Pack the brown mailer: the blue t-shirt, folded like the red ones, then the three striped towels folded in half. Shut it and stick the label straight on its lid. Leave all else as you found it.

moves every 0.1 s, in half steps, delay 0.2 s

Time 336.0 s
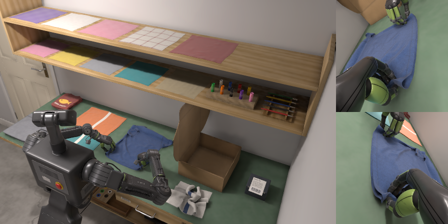C535 R461835579496600507446492584008t516540621i521562623m504566624r487565621l472567609e494787483 L399837614508600501400508495006t517458620i521439623m504435624r487436622l472434609e302788586

Rt500503500m500497500r500497500l500497500
R498500499t500503500i500496500m500497500r500497500l500497500 L501498498t500497499i500503500m500502500r500502500l500502500
Rt500504499i500496499m500497500r500497500l500497500 Lt500496499i500504500m500503500r500503500l500503500
Rm500497500r500497500l500497500 Lt500498500i500503500
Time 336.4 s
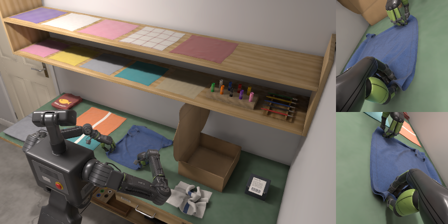C535 R461835580496600508446491584003t516543621i521559624m504562624r487561621l472562609e494788483 L400837614509600500401509495002t517457620i521441624m504438624r487439622l472437609e303788586

Rt500501500i500497500 Lt500500501m500501500l500502500
Rt500498501i500499500m500499500l500498500 Lt500501501i499501500m500501500r500503500l500502500
Rt500496502i500500501r500498500 Lt499503501l500502500
Rt500496502l500498500 Lt499504501i500499500l500502500
Rt500496502i500501501m500500501 Lt500504502m500500501
Rt500497501r500499500 Lt500504502
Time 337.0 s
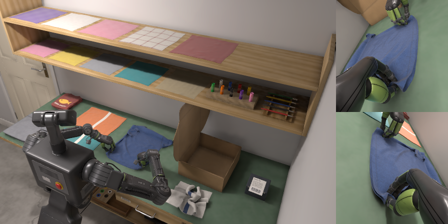C535 R461835580496600508446491584004t516540622i521558624m504560624r487557622l472559609e494788483 L400837614509600500401509495002t516459622i520442624m504440624r487444622l472441609e303788586

Rm500499501r500498500l500499500 Lt500503501i500499501m500499501
Lr500501500l500501500
Rt500498501
Rl500499500
Rt500498501 Lt500502501m501500500
Rr500501500l500501500 Lr500499500l500499500
Rt500499500l501500500
Rt500504499i500498499m500498499r500499500 Lt500496499i500503499m500502500r500501500l500501500
